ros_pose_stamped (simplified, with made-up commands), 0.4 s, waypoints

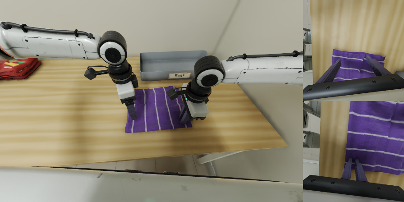R 366 -126 14, 0 0 -100, 99 13 0, 14. L 397 110 53, 1 0 -100, 92 38 1, 103. Base. Head 3 53. Camera 144 4 435, 60 3 -80, 5 -100 0
right_pose: {position: {x: 0.3665, y: -0.1256, z: 0.0143}, orientation: {x: -0.660, y: -0.751, z: -0.001, w: 0.001}}
right_gripper: {position: 0.0136}
left_pose: {position: {x: 0.3971, y: 0.1098, z: 0.0533}, orientation: {x: 0.557, y: 0.831, z: 0.002, w: 0.003}}
left_gripper: {position: 0.1025}
base: {forward: 0.0000, left: 0.0000, turn_left: 0.000}
head: {pan: 0.052, tilt: 0.921}

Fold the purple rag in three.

right_pose: {position: {x: 0.3679, y: -0.1257, z: 0.0322}, orientation: {x: -0.660, y: -0.751, z: 0.000, w: 0.002}}
left_pose: {position: {x: 0.4026, y: 0.1101, z: 0.0542}, orientation: {x: 0.570, y: 0.822, z: -0.001, w: -0.001}}
left_gripper: {position: 0.0895}
head: {pan: 0.053, tilt: 0.919}
